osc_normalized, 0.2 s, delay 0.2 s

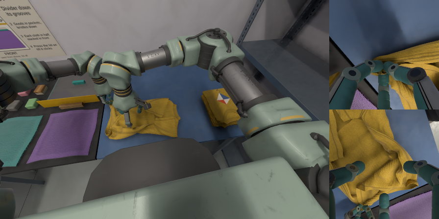R 405 75 105, 0 7 -100, -43 90 6, 68, tips 0 -42 147, 36 21 147, -36 21 147. L 578 187 26, 0 0 -100, -3 -100 0, 2, tips 0 7 147, 9 -5 148, -9 -6 146. Base. Head -12 54. Camera 98 -13 550, 57 -12 -82, -20 -98 0

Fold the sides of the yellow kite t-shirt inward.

[0.043, -0.199, 0.001, 0.027, -0.016, 0.140, -0.04, 0.000, 0.000, 0.000, 0.000, 0.000, 0.000, 0.000, 0.000, 0.000, 0.000, -0.002, 0.001, 0.000, 0.000, 0.000, 0.51, 0.000, 0.000, 0.000, 0.000, 0.000, 0.000, 0.000, 0.000, 0.000, 0.000, 0.000, 0.000, 0.000, 0.000]
